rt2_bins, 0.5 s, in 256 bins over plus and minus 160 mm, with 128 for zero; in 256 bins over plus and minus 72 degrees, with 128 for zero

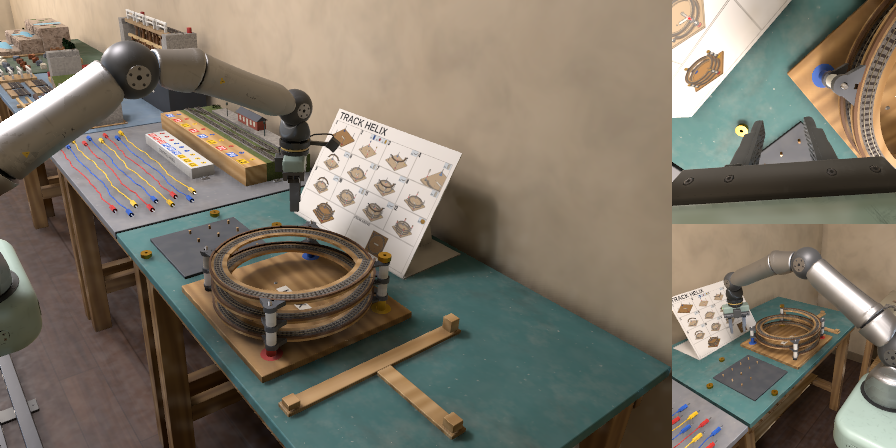R 711 -21 119, 0 0 -100, -59 -81 0, 46. Base. Camera 36 -1085 691, 54 72 -45, 81 -59 3

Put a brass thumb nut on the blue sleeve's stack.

0 132 179 107 128 129 223 149 128 128 128
